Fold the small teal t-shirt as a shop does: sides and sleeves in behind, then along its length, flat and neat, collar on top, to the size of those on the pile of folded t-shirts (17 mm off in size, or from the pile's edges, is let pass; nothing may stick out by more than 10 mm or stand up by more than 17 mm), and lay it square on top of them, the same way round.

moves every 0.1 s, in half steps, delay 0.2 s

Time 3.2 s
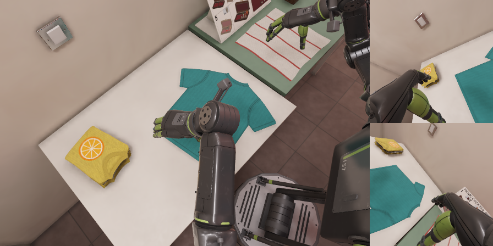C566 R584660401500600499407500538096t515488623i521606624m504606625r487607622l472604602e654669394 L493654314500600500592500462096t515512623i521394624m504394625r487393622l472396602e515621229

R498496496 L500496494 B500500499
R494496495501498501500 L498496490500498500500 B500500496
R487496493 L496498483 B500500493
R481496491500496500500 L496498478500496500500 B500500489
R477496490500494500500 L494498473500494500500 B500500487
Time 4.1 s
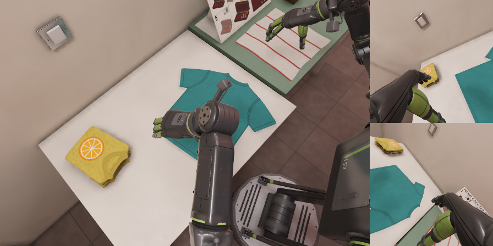C566 R584659401501600500408501538096t515488623i521606624m504606625r487607622l472604602e661663395 L493654314500600500593500462096t515512623i521394624m504394625r487393622l472396602e512622229

R464498484500492503500 L488496457500492500500 B500500478
R464498485502492501500e491472511 L489496459500492500500 B500500478
R463496485500492500500e483476513 L490498460500492500500 B500500479
R465496487499492502500e470492511 L489498460500492500500 B500500479
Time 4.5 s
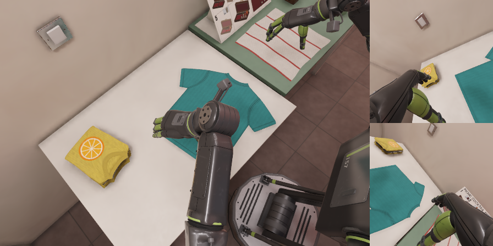C566 R584660401500600500408500538096t515488623i521606624m504606625r487607622l472604602e666657395 L493654314499600500592501462096t515512623i521394624m504394625r487393622l472396602e510622229

R467498487499492502500 L489498463500492500500 B500500481
R472498488500494500500 L491498467500492500500 B500500483
R476498489500494500500 L492498471500494500500 B500500486
R480498490 L493498477500496500500 B500500488
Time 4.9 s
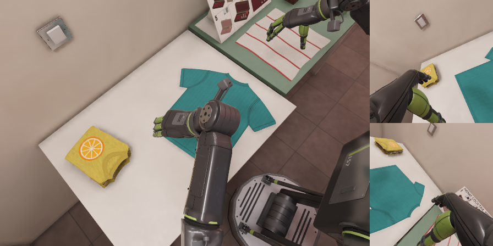C566 R585659401500600499408500538096t515488623i521606624m504606625r487607622l472604602e669654394 L493654314499600500592501462096t515512623i521394624m504394625r487393622l472396602e507622230

R486498492502496501500 L495498481 B500500491
R491496495 L498498487500498500500 B500500494
hold
hold
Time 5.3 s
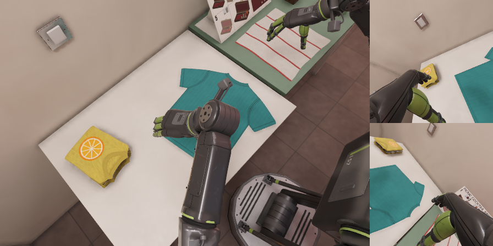C566 R585659401500600500408500538096t515488623i521606624m504606625r487607622l472604602e668656394 L493654315499600500592501461096t515512623i521394624m504394625r487393622l472396602e506623230

hold
R497508494t500503501i500498501m500499500r500498500l500499501 L509512496t500497501i500502501m500501500r500502500l500501501
R493520491t500510503i500495502m500497501r500496500l500497501 L517524494500502500500t500489503i500505502m500503501r500504500l500503502
R491528488t500506502i500497501m500498500 L521532492500504500500t500494502i500503501m500502500
R491530488t500518503i500490502m500493500r500496500l500497502 L524536491500504500500t500482503i500510502m500507500r500505500l500503502
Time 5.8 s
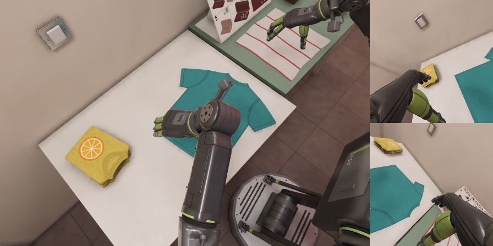C566 R584660401500600500408500538096t515488623i521605624m504606625r487606622l472604602e668657394 L494655315499600500592501461096t515512623i521395624m504394625r487393622l472396602e505623230

R489534487t500499500i500498500m500496500r500497500 L526540492500504500500t500501499i500502499m500504499
R490536485500502500500t500500499i500500499m500496500r500495500l500496502 L526542492500504500500t500501499i500500499m500504500r500505500l500503502
R490540482t500495498i500505498m500496500l500498501 L528544491500506500500i500495498m500504500
R489542480i500499498r500495500l500498501 L530546492501506498500t500499499i500501498m500505500r500505500l501504502
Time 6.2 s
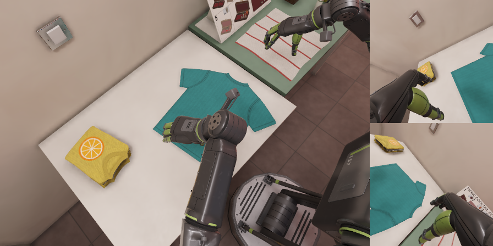C566 R582667399500600500408500538080t515501626i521594628m504600626r488601622l472601604e669659393 L499663313499600500591501459080t515497626i521406628m504400625r488399622l472400604e505627229

R489546480t500502499m500496500r500496500l500498501 L528550491501506498500m500505500r500504500l500503501
R490548478t500504500i500500499m500495500r500495500l501495502 L529550489500506500500t500497500i500500499m500505500r500505500l500505502
R491550476t500505500i500511498r500495500l500498501 L531552490500506500500t500496500i500489498m500505500r500505500l500503501
R489552475500502500500t500505500m500495500r500495500l500495502 L530552492500506500500t500495500m500505500r500505500l500506502
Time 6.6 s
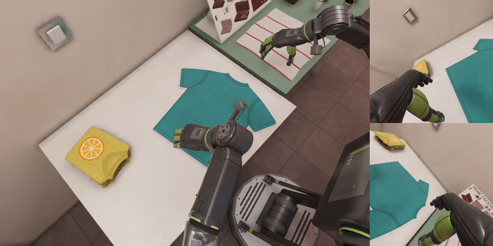C566 R579679394500600500408500539081t515498624i521593626m504596626r488595622l472597606e670664391 L506675312500600500589500454080t515501624i521407626m504405625r488405622l472405607e504633227

R488556472t500504500m500495500r500495500l500494502 L527552493500506500500m500505500r500505500
R490558469t500504500m500495500r500495500 L527554493500506500500t500491500m500505500r500505500l500508501
R492560465t500504500m500495500r500495500l500494501 L525552494501506498500t500496500m500505500r500505500
R495564462t500509500m500495500r500495500l500494500 L525550494500506500500t500491500m500505500r500505500l500505500
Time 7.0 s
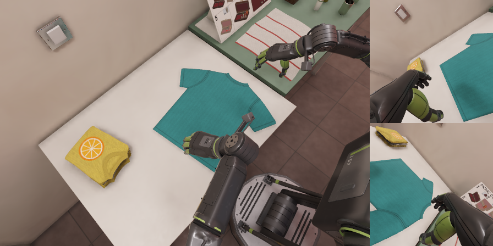C566 R577689390500600500408500540078t515503624i521603625m504590626r488589622l472592608e670669389 L512686311499600500587500451078t515496625i521397625m504411625r488411621l472410609e504638227

R496564460502502501500t500504500m500495500r500495500l500494500 L522550494500506500500t500497500m500505500r500505500l500504500
R496562460t500509500m500495500r500495500l500495500 L519548495500506500500t500492500m500505500r500505500l500505500
R498556460t500503500m500495500r500495500l500496500 L515546495500506500500t500497500m500505500r500505500
R500550461t500503500m500495500r500495500l500495500 L514544496t500497500m500505500r500505500l500504500
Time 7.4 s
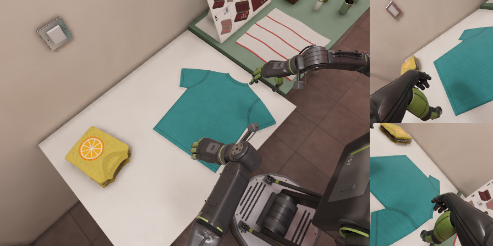C566 R576706381500600500409500541068t515510625i521603625m504583626r488583622l472583609e671678384 L517699310500600500584500446066t515488625i521396625m504418625r488418621l472418609e504646228

R504542465500502500500t500503500m500495500r500495500 L514544496500504500500t500498500m500505500r500505500
R505536468m500495500r500495500l500496500 L512540495t500497500m500505500r500505500l500503500
R507530469500502500500t500503500m500495500 L511538497502502501500m500504500r500504500
R511524469500502500500t500503500m500496500r500497500l500497500 L511536497503502499500t500497500m500504500r500504500l500503500
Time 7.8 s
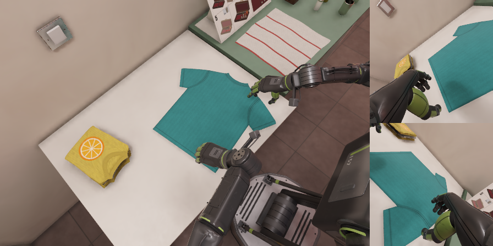C566 R576716373500600500409500542060t515515625i521603625m504577626r488576622l472578609e672684379 L520709310500600499583500444059t515484625i521396625m504424625r488424622l472423609e505651228

R516522470t500503500 L509532496t500497500
R517520471500502500500t500503500m500497500r500498500l500498500 L506530497500502500500t500497500m500503500r500503500l500503500
R519516472t500503500 L508528498t500496500
R521514475t500504500m500498500r500498500l500498500 L506524497500502500500t500496500m500502500r500502500l500502500
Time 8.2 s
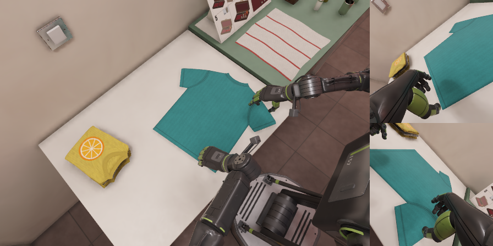C566 R578722368500600500409500542055t515518625i521603625m504573626r488573622l472575609e674686377 L522716309500600500582500443054t515481625i521396625m504428625r488428622l472426609e506655228

R520512477500502500500 L504522498500502500500t500496500
R519508479t500507499i500492502m500497499r500508500l500508500 L503520499t500492498i500508502m500503499r500491500l500491500
R517506480t501519495i500485503m500493498r500508500 L503516499500502500500t500498500i500507501m500501500r500501500l500501500
R515502483t500501500i500488500m500499500r500497500l501498500 L501514498i500513500
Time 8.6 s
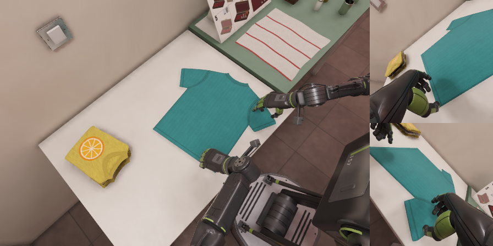C566 R583726362499600500410499544049t515522625i521603625m504570626r488571622l472573609e679687373 L523723309500600500581500441048t515476625i521397625m504431625r488430622l472428609e507659229

R511500490i500492499r500495500l501495500 Li500510500r500505500l501504500
Ri500496498 Li500510499r500502500l501502500
R501498498i500490500r500497500l500497500 Li500511500
Ri500488500 L501498498i500511500
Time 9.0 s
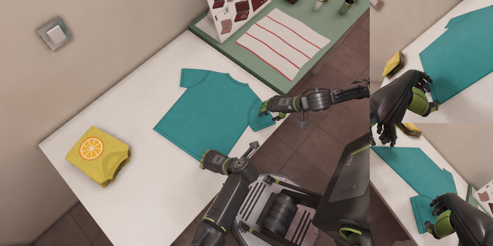C566 R585726359500600500410500544037t515527624i521589626m504568625r488572622l473574609e680687372 L523726309500600500580500441039t515475625i521411626m504431625r488430622l472428609e507660229

Ri500488500 Li500512500
Ri500489500 Li500512500
Rt501514497i500495499m500497499 L502496497t501488497i500504499m500503499
R502496497t499500500i500496500m500501500 Lt502476493i500508498m500506498
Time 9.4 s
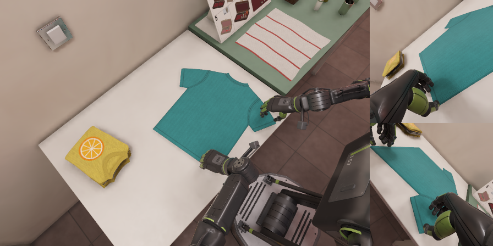C566 R585726359500600500410500544033t515524624i521576625m504569625r488570622l473572609e680687372 L523726309500600500581500441032t515475625i521425625m504431625r488431622l473429609e507660229

Rt500498500i500498500m500501500 Lt499502500i500503500m499500500
Lt499510502m500498501
hold
hold
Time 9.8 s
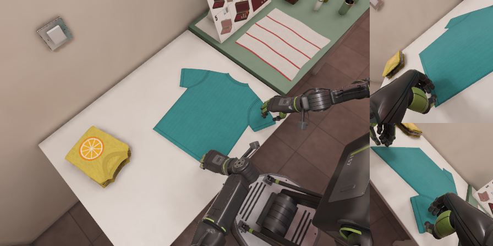C566 R585726359500600500410500544028t515526624i521570625m504569625r488570622l473572609e680687372 L523726309500600500581500441016t516464622i521432625m504434624r488431622l473429609e507659229

R502502497 L504502498502500501500m500499500
R502506497 L504506498
R502510497502502501500 L504510498502500501500
R500510496 L504512498502500504500
